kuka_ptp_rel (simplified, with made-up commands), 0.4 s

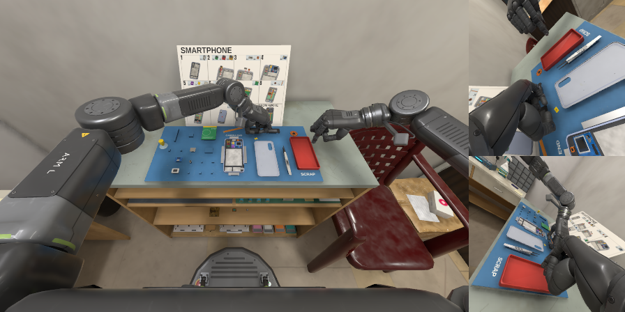R joints 59 68 -56 92 128 -63 -66, 466 -274 90, 9 33 -94, 25 91 34, 0, tips 21 45 80, 17 48 124, 6 44 75, -10 40 66, -23 39 60. L joints 87 9 -93 64 101 -48 -35, 558 -91 33, 13 1 -99, -12 99 0, 6, tips 18 -30 106, 19 -60 107, 6 -43 73, -10 -40 64, -21 -39 58. Torso joints 292. Base. Head 0 50. Camera 89 -3 495, 61 0 -79, 0 -100 0

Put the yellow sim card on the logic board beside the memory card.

L: PTP_REL {A1 -0.51, A2 -0.13, A3 -0.05, A4 -0.23, A5 -0.29, A6 0.31, A7 -0.16}
L: GRIP(6.7)
L: SET_thumb({thumb_x -0.5, thumb_y -1.4, thumb_z 0.3})
